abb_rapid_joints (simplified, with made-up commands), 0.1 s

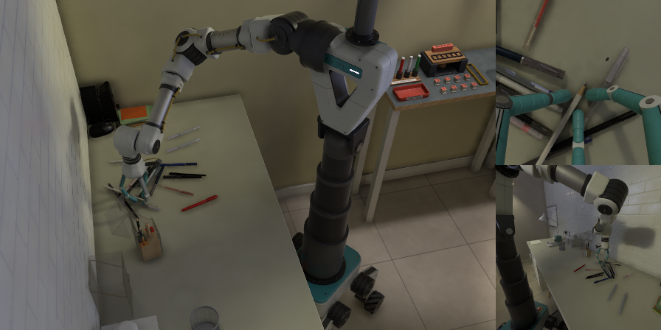R joints 13 66 -43 92 63 -65 1, 410 -528 12, 0 0 -100, 94 33 0, 21, tips 0 -17 199, 15 8 199, -15 8 199. Torso joints 498. Base. Camera 1171 600 1554, -53 -44 -72, -65 76 0
MoveAbsJ [12.9,66.0,-42.9,92.4,62.7,-64.9,1.2], v10, fine, tool0;
g_MoveTo 21.4;
Set_thumb [0.0,-17.2,199.4];
Set_index [15.2,8.2,199.4];
Set_middle [-14.6,8.4,199.3];
Set_torso [498.0];
Set_base [0.0,0.0,0.0];

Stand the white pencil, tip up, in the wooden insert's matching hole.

MoveAbsJ [12.9,65.6,-43.1,91.9,62.5,-64.8,1.0], v20, fine, tool0;
g_MoveTo 21.7;
Set_index [15.0,8.1,199.6];
Set_middle [-14.6,8.7,199.7];
